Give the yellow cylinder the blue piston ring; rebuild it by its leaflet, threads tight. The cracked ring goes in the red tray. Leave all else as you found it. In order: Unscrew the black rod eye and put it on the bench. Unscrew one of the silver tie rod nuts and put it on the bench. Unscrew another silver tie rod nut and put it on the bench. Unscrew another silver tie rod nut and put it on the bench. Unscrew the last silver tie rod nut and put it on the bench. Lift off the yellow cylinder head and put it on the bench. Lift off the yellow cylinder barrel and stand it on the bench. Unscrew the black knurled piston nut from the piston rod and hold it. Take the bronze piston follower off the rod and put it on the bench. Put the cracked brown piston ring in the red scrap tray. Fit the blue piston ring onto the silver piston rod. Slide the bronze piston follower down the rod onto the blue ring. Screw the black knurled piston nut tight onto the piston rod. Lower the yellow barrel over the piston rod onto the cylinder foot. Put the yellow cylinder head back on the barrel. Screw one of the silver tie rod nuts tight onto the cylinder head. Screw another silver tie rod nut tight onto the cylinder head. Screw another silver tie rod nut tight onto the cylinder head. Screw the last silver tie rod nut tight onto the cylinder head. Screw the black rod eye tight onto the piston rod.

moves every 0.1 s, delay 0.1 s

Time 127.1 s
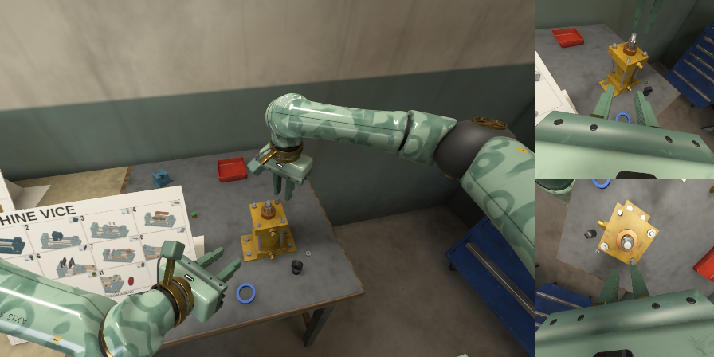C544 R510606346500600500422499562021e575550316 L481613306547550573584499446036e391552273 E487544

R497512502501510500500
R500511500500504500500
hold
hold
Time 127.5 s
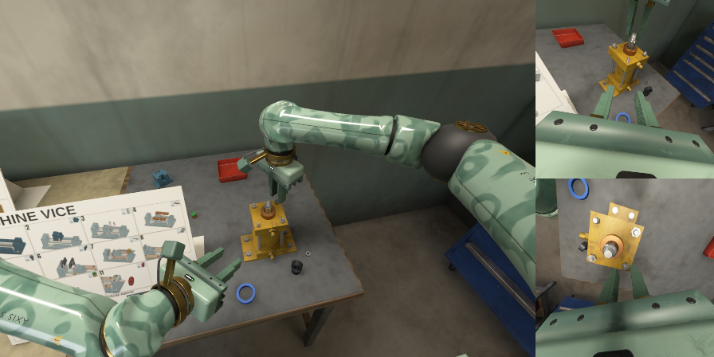C544 R508611347500600500436500576021e572552316 L481614306547550573584499446036e391552273 E487544

hold
hold
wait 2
R500505500501499500500
R499510500501497500500
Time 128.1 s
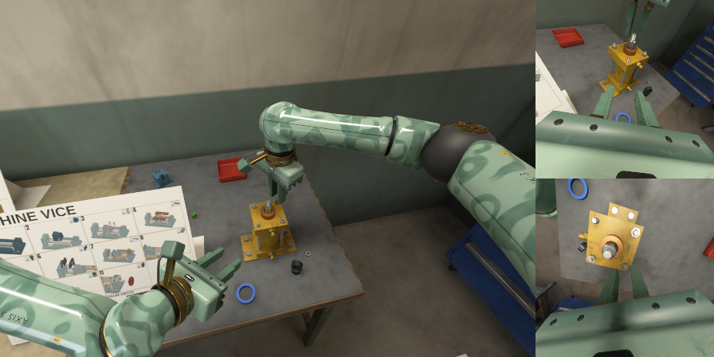C544 R508611347500600500435499576021e572552316 L481614306547550573584499446036e391552273 E487544

R499510499
R499508499
R500504499
R500501499500500501486
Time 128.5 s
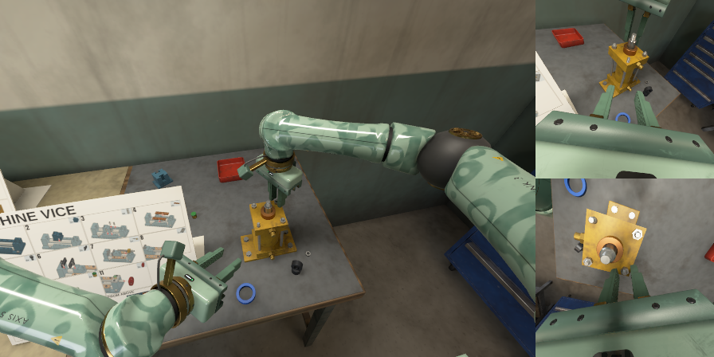C544 R507615348500600501433499574021e572555316 L481614306547550573584499446036e391552273 E487544

hold
R500500500500500500500
hold
R500500500500496500500
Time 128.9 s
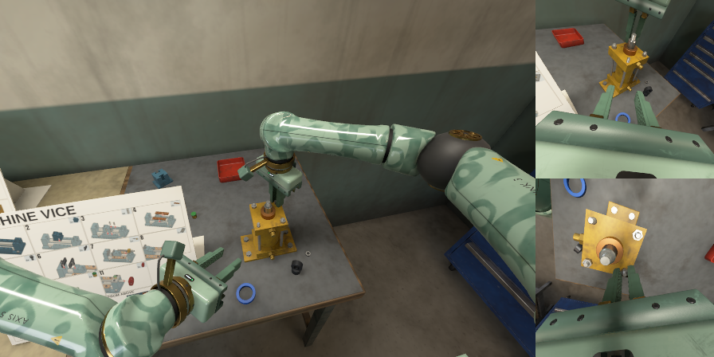C544 R507616347499600501433498574012e572555316 L481614306547550573584499446036e391552273 E487544

R500500500500476500500
R500500500500455500500
R500500499500446500500
R500500499500445500500
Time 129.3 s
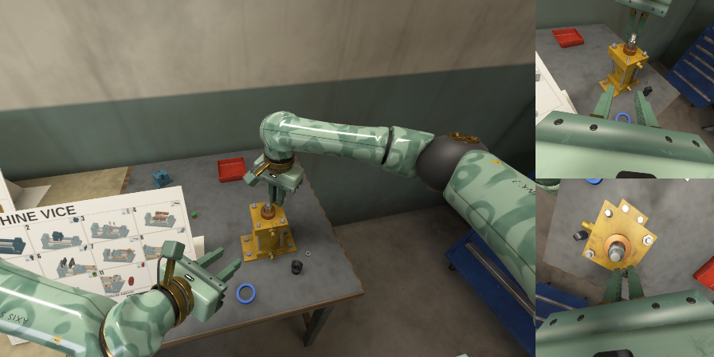C544 R507616348499600501411499545012e572557315 L481614306547550573584499446036e391552273 E487544

R500500499500445500500
R500500499500444500500
R500500499499445500500e498512497
R500500499499444501500
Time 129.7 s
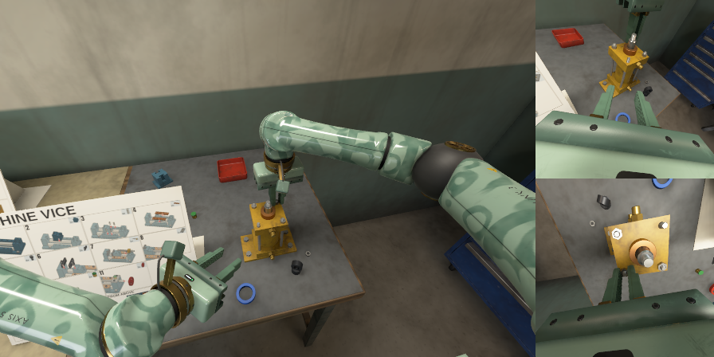C544 R507616347499600500407499463012e571560315 L481614306547550573584499446036e391552273 E487544

R500500499499444501500
R500500498500445501500
R500500498500445501500
R500500498500445500500
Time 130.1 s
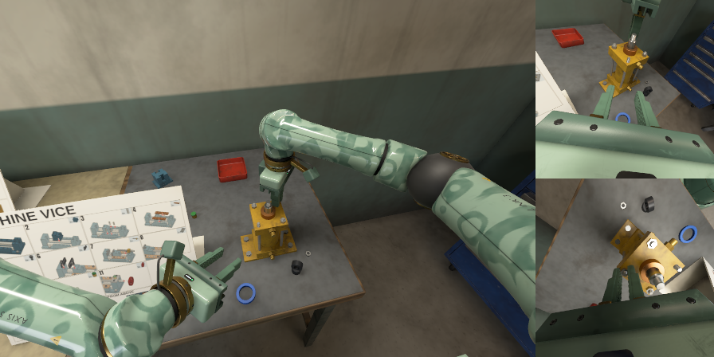C544 R507615347499600500479499402012e570565313 L481614306547550573584499446036e391552273 E487544

R500501498500445500500
R500501498499444500500e496511496
R500501498499444501500
R501501498499444501500
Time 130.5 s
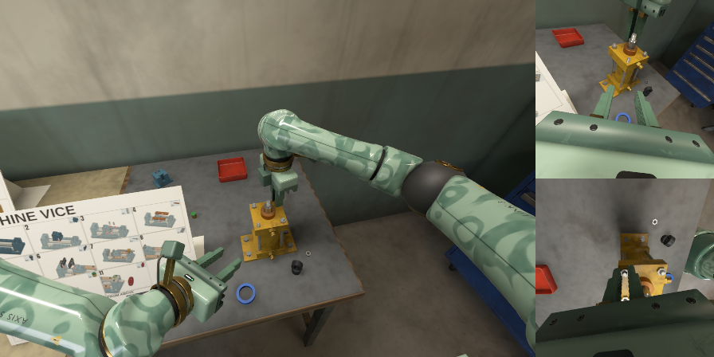C544 R507615348501600500550500414012e569568312 L481614306547550573584499446036e391552273 E487544

R501501497500445501500
R501501497500444500500
R501501497499444500500e495511495
R501501497499444500500
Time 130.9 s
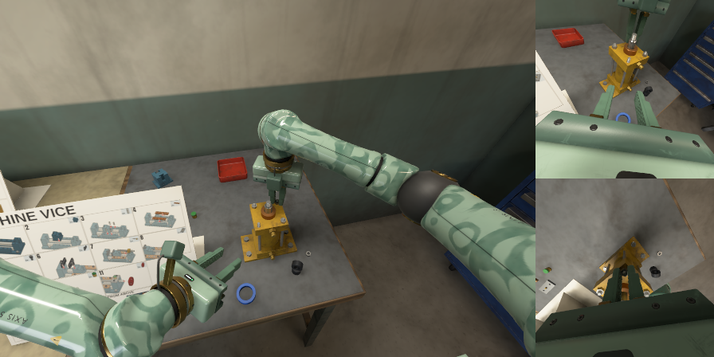C544 R507615348501600501598499482012e568572311 L481614306547550573584499446036e391552273 E487544

R501501497499444500500
R501501497499444501500
R501501497499445501500
R501501497499444500500e495512494
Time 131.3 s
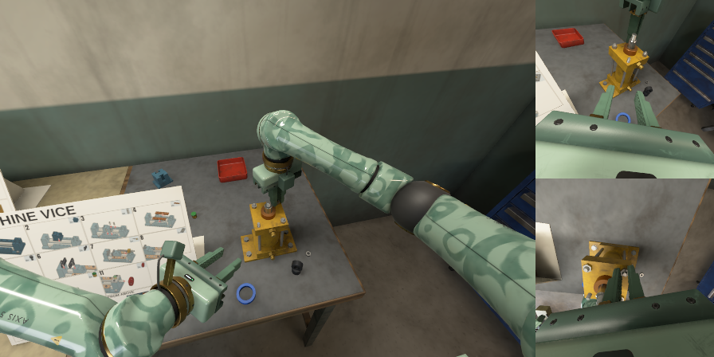C544 R507615348501600501578499563012e566576309 L481614306547550573584499446036e391552273 E487544

R501501497499444500500
R501501497499448501500
R501502497499468501500
hold
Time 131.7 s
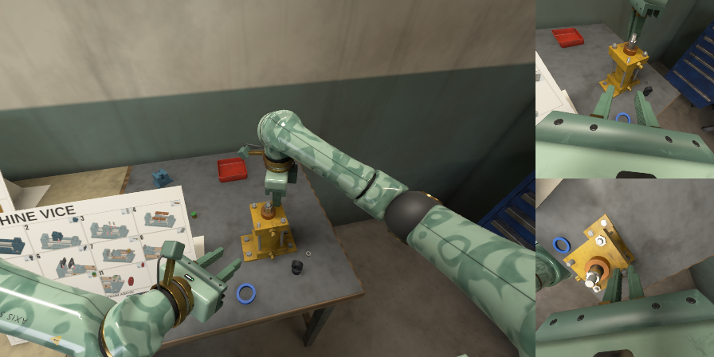C544 R507615348500600502505498600012e564580307 L481614306547550573584499446036e391552273 E487544

hold
hold
R501502497500500499510
R501502497500500499509
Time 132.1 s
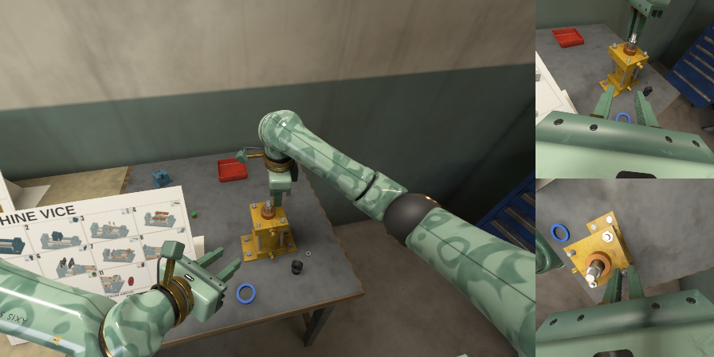C544 R507615348499600502495498600012e564581306 L481614306547550573584499446036e391552273 E487544

hold
hold
R500499500499514500500
R500499500500537500500
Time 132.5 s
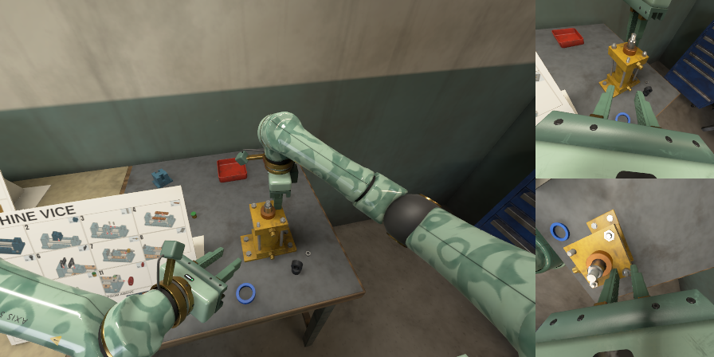C544 R507615347500600501498499600021e564581306 L481614306547550573584499446036e391552273 E487544

R500499500500552499500e504493504
R500499500500556499500
R500499500500556499500
R501498500501556500500
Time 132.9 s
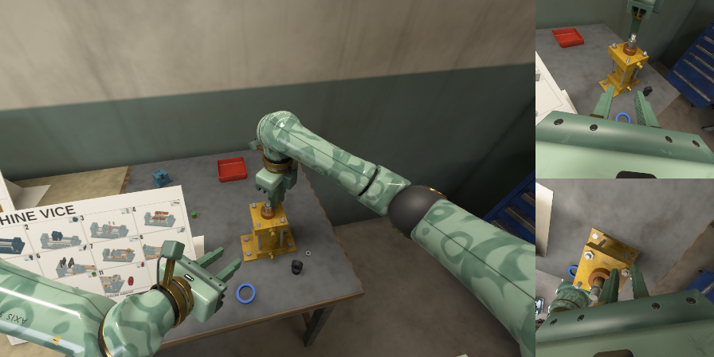C544 R507615347501600501569499573021e565578308 L481613306547550573584499446036e391552273 E487544

R501499500501556500500e504492503
R500500500500557499500
R499499499500557499500
R500499499500557500500
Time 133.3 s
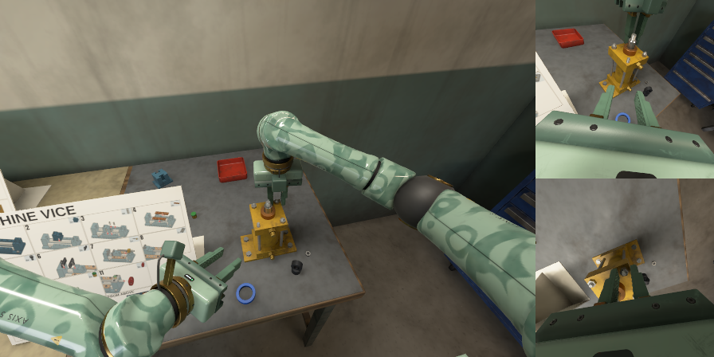C544 R507616348501600500600499494021e567574310 L481614306547550573584499446036e391552274 E487544

R501499500500556500500
R501499500500556499500e502493503
R500499499500556499500
R499500499500557500500
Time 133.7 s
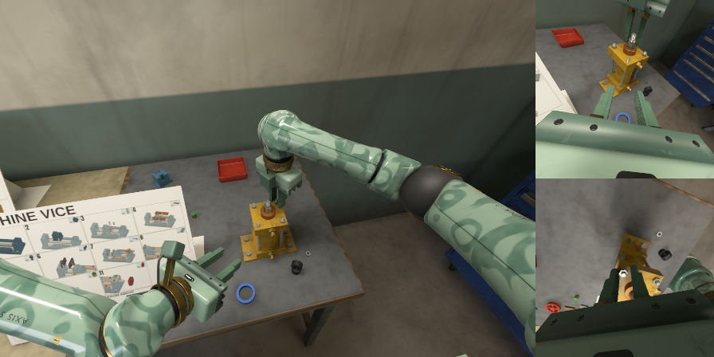C544 R507615347501600500551499414021e569568312 L481614306547550573584499446036e391552273 E487544

R500499500500557500500
R500499500500557500500
R500499500500557500500
R500499500500556500500
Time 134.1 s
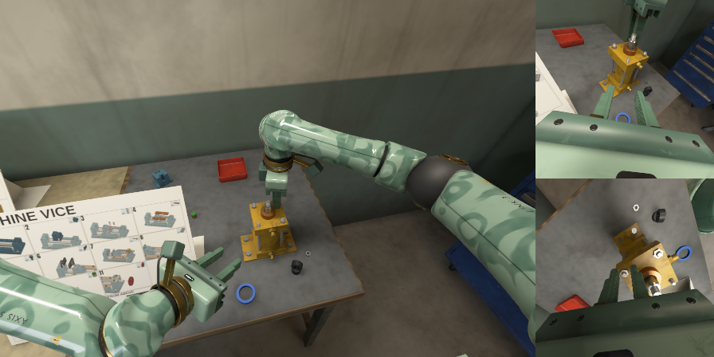C544 R507615347499600500466499406021e571564314 L481614306547550573584499446036e391552273 E487544

R500499500500556499500e501494502
R500500500500556500500
R500499500500557500500
R500499500500556500500
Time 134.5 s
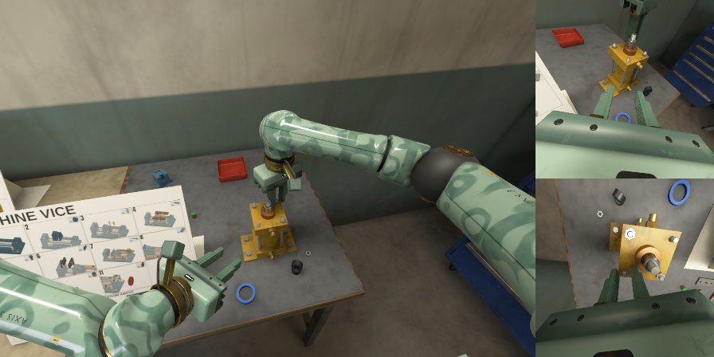C544 R507615347499600500406499466021e572560315 L481613306547550573584499446036e391552273 E487544

R500499500500556500500
R500499500500556500500
R500499500500543500486
R500500499500520500500
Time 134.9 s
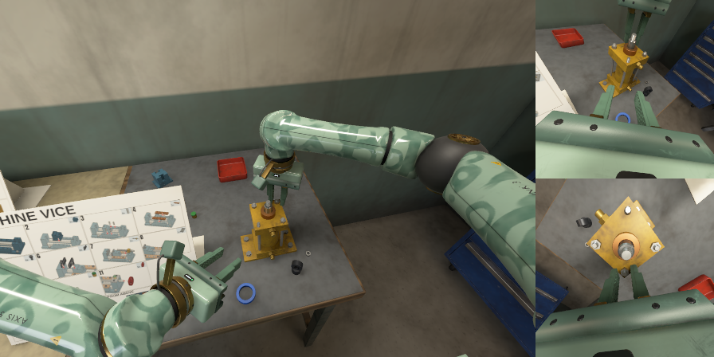C544 R507615348499600501407499537021e572557315 L481613306547550573584499446036e391552273 E487544

R500499499500505500500
hold
R500499499500486500500
R500499499500463501500
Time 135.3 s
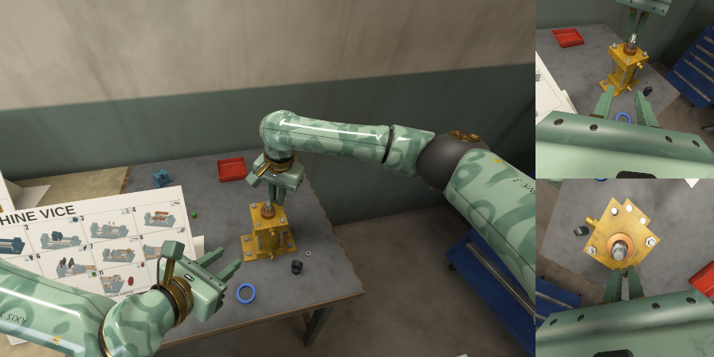C544 R507615347499600501410499544012e572556316 L481613306547550573584499446036e391552273 E487544

R500499499500449501500
R500499499500444500500e498512497
R500500498500443500500
R500500498500444500500
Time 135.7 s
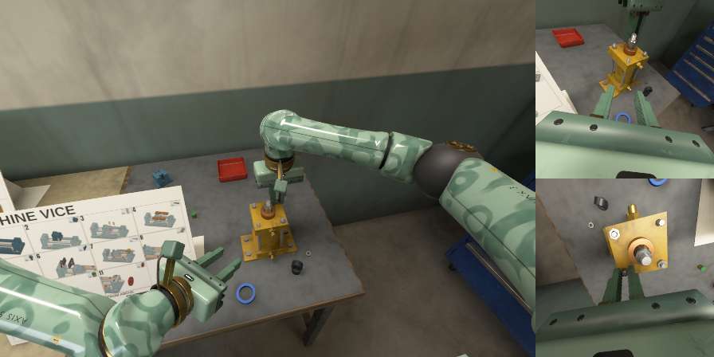C544 R507615347499600500410499457012e572561314 L481614306547550573584499446036e391552273 E487544

R500500498499444500500
R501500498499444500500
R501500498499443500500
R501500498500444501500
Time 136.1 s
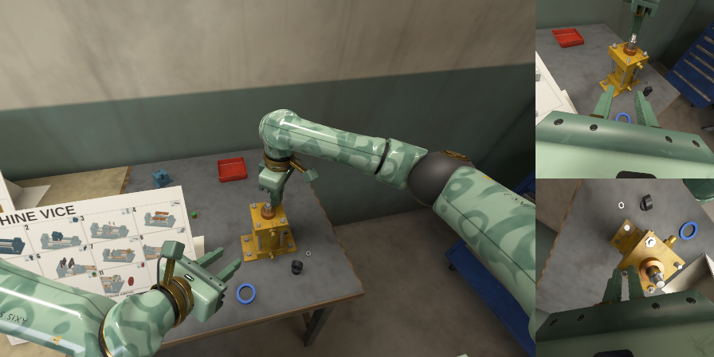C544 R507615347500600499474499403012e570564313 L481614306547550573584499446036e391552273 E487544

R501500498500444501500
R501500498500444500500e496511496
R501500498500444500500
R501500498500444500500
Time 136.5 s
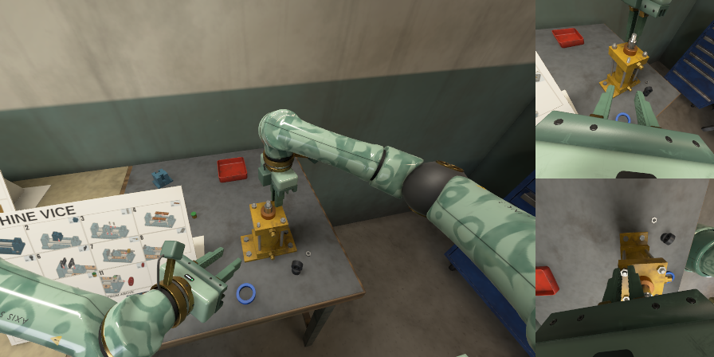C544 R507615348500600500557500418012e569569312 L481614306547550573584499446036e391552273 E487544

R501500498500444500500
R501500498499443500500
R501500498499443500500e496512495
R501500498500444501500
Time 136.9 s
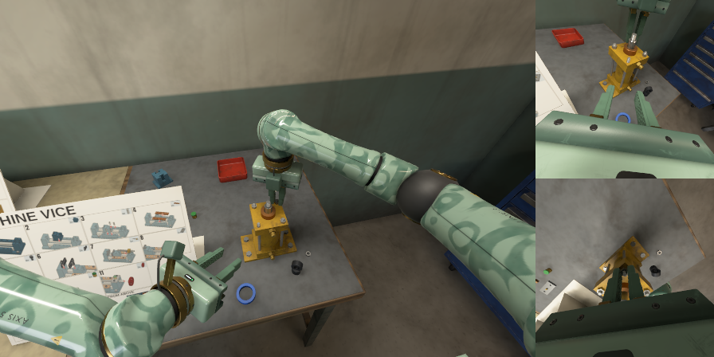C544 R507615348501600500598499480012e568571311 L481614306547550573584499446036e391552273 E487544

R501501498500444501500
R501501498500443500500
R501501498499443500500
R501501498499444500500e495511494
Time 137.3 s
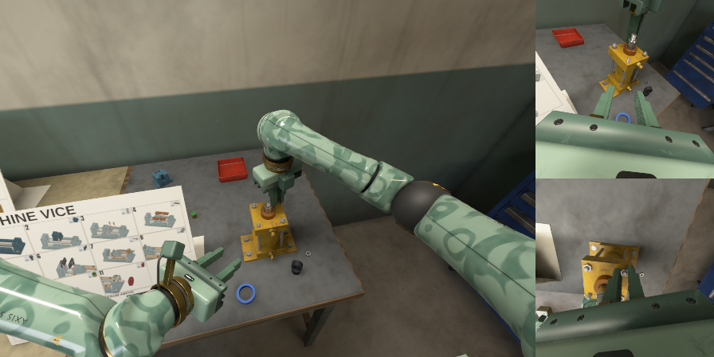C544 R507615348501600502578498562012e566576309 L481614306547550573584499446036e391552273 E487544

R500501498499443501500
R500501497499444501500
R500501497499457501500
R500501497499479500500
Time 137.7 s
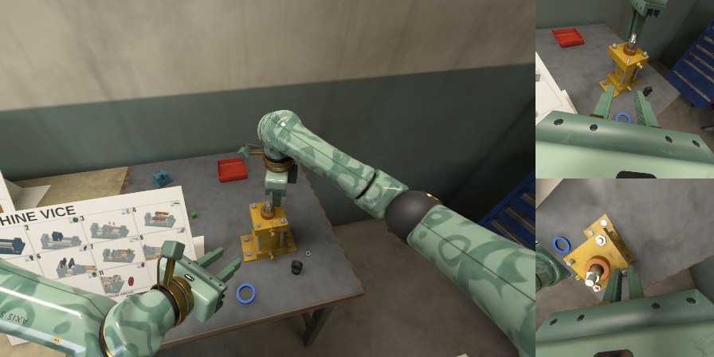C544 R507615348500600502506498600012e564580307 L481614306547550573584499446036e391552273 E487544

hold
hold
R500501497500500500510
R500501497500500500509
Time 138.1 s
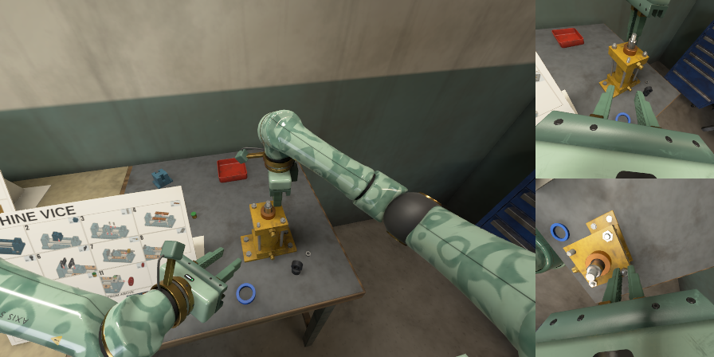C544 R507615348500600502495498600012e564580307 L481614306547550573584499446036e391552273 E487544

R501500498499501500500
hold
R500500500500504500500
R500500500500524500500e500499501
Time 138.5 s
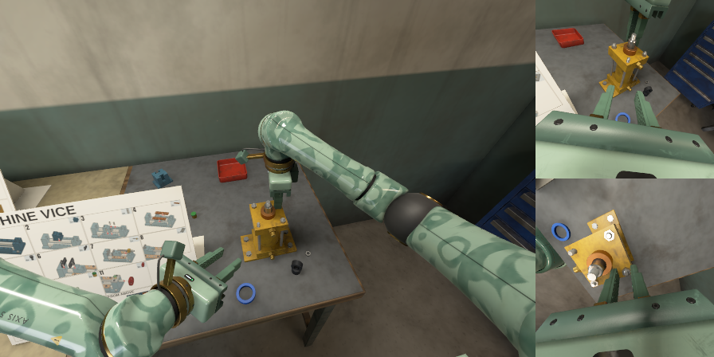C544 R507615347500600501496499600021e564580307 L481614306547550573584499446036e391552273 E487544

R500499500500546499500
R500499500500555499500
R500499500500557499500
R500499499500557499500e504492504
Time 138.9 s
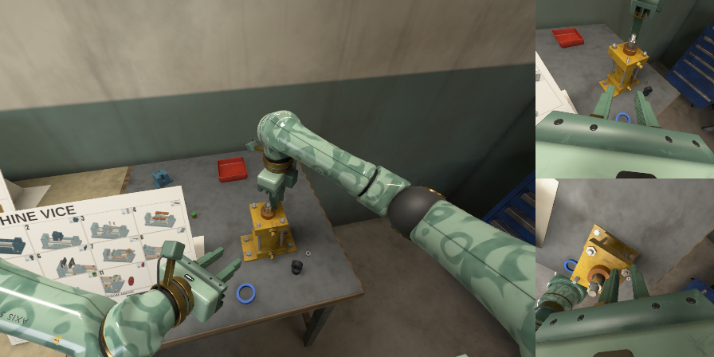C544 R507615348501600501560499580021e565578308 L481614306547550573584499446036e391552273 E487544

R501499499501557499500
R501499500501557499500
R500500500500556500500
R500499500500556500500
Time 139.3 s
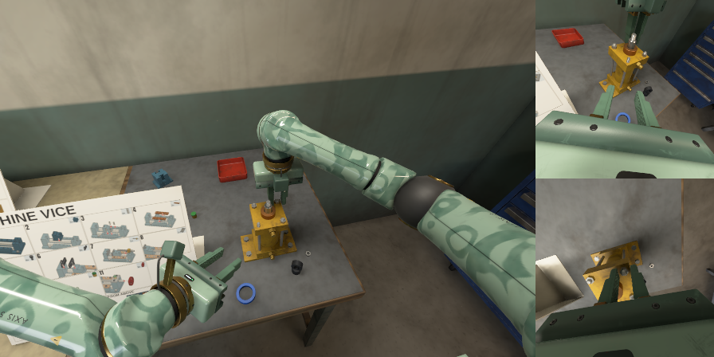C544 R507615347501600500600499494021e568572311 L481614306547550573584499446036e391552273 E487544

R500499500500556499500e503493503
R500499500500557499500
R500499499500557500500
R500499500500556500500
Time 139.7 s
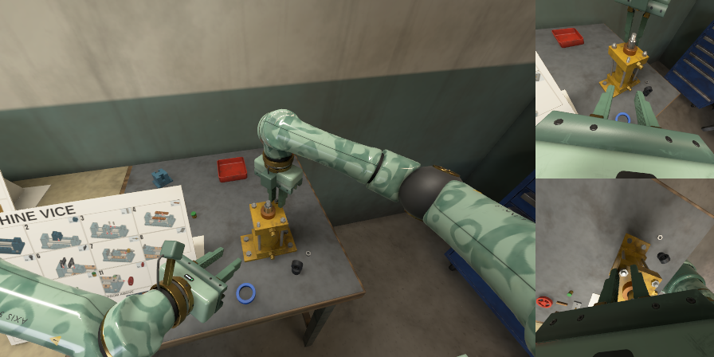C544 R507615347501600500568499426021e569570312 L481613306547550573584499446036e391552273 E487544

R500500500500556499500
R500499500500556499500
R500499499500557500500e504494501
R500499499500556500500
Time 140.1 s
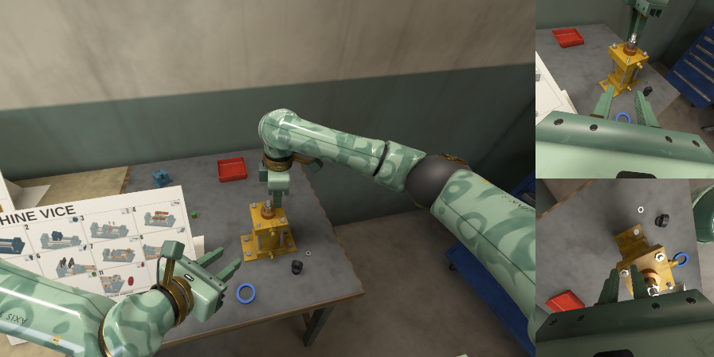C544 R507615347500600500476499403021e571565313 L481613306547550573584499446036e391552273 E487544

R500499500500555500500
R500499500500556500500
R500499500500557500500
R500499500500556500500
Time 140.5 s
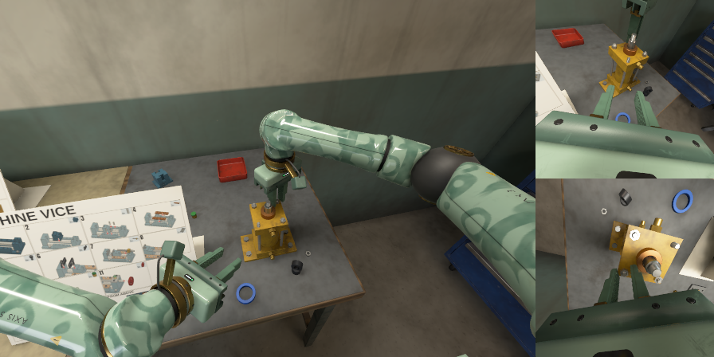C544 R507615347499600500416499446021e571562314 L481614306547550573584499446036e391552273 E487544

R500499500500556500500
R500499500500556500500
R500499500500552500486
R500500499500533500500
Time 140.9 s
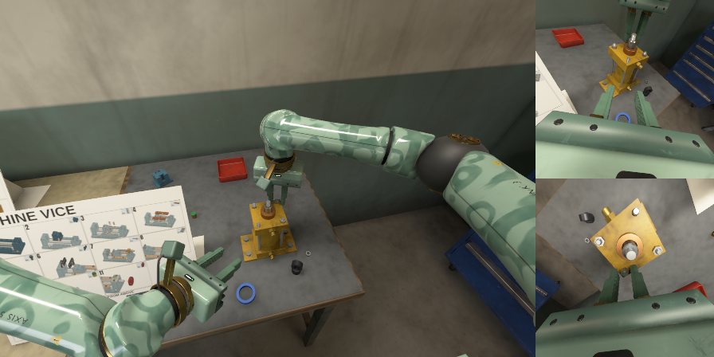C544 R507615347499600501404499529021e572557315 L481614306547550573584499446036e391552273 E487544

hold
R500500499500501500500
R500500499500496500500
R500500499499476500500e499508498
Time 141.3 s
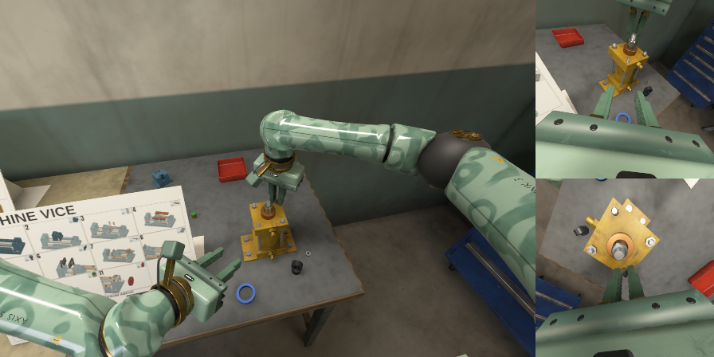C544 R507615347499600501411499546012e572555316 L481614306547550573584499446036e391552273 E487544

R500500499499454500500
R500500499500445500500
R500500498500444501500
R500500498500443501500
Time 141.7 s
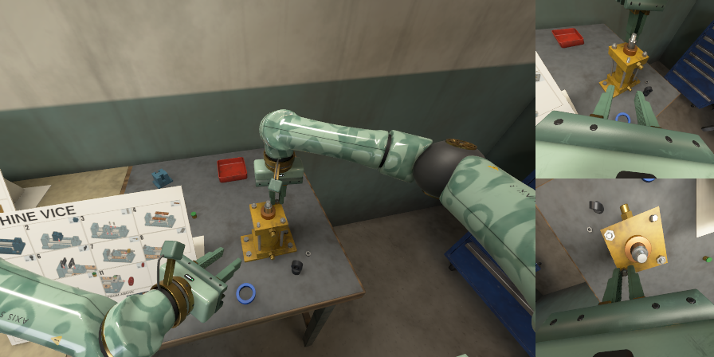C544 R507615348499600500402499479012e572559315 L481614306547550573584499446036e391552273 E487544

R500500498499443500500
R501500498499443500500
R501500498500443500500
R501500498500444500500e497512497
